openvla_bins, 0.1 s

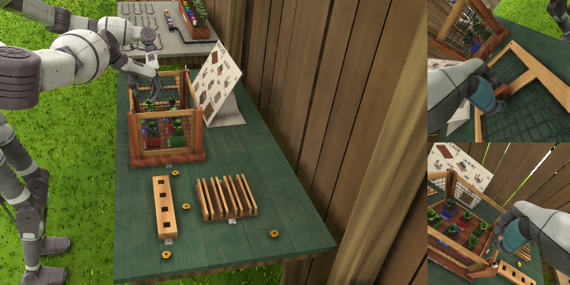R -247 -164 1356, 3 81 58, 96 -19 21, 18, tips 21 39 153, 34 76 155, 9 77 155. L -311 -321 2003, 17 78 60, -20 -57 80, 37, tips 21 -29 153, 34 -87 155, 9 -86 154. Base. Camera 939, 3 -82 -58

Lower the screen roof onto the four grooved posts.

138 140 117 128 113 118 38 128 128 128 128 128 128 128 128 128 128 128 128 128 128 128 60 128 126 128 128 130 128 128 130 128 128 128 128
